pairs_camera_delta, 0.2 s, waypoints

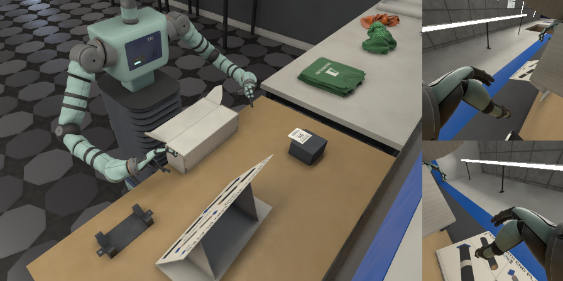R -147 80 1014, 92 31 23, 38 -82 -43, 65, tips 13 0 104, 18 78 106, 4 78 105. L 185 -183 1284, 16 90 -39, 23 35 91, 67, tips 13 1 105, 18 -79 106, 3 -78 105. Base. Camera 1705, -1 -72 -69

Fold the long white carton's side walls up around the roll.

R: position x=-15 y=+2 z=+16 rotation rx=-8.1 ry=+0.9 rz=-0.4 grip=-21 thumb thumb_x=+0 thumb_y=+13 thumb_z=+0 index index_x=+0 index_y=-11 index_z=+0 middle middle_x=+0 middle_y=-12 middle_z=+0 | L: position x=-12 y=-1 z=+18 rotation rx=+0.2 ry=+5.2 rz=-6.2 grip=-20 thumb thumb_x=+0 thumb_y=-11 thumb_z=+0 index index_x=+0 index_y=+11 index_z=+0 middle middle_x=+0 middle_y=+12 middle_z=+0 | base forward=+0 left=+0 turn_left=+0.0
